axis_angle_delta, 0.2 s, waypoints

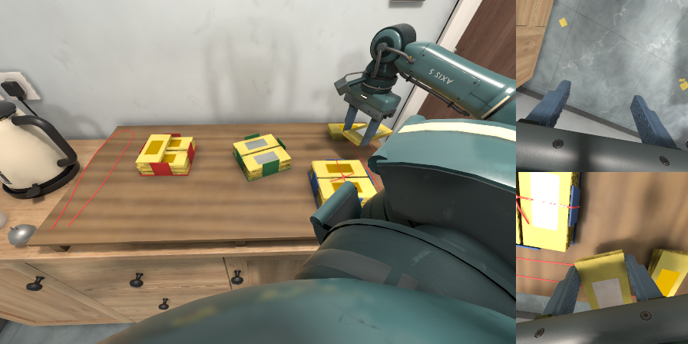R 236 -571 951, 1 1 -100, 94 -33 0, 55. L 247 398 1043, -1 0 -100, -87 50 0, 76. Base. Head -45 45. Camera 86 -58 1279, 50 -50 -71, -71 -71 0

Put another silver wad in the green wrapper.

right position: 4.3 5.9 1.3; rotation: 0.08 0.01 1.00 30.2; gripper: 5.3
left position: 0.0 0.0 0.0; rotation: 0.40 0.82 -0.40 0.4
base: 0.0 0.0 0.0
head: 0.1 0.0
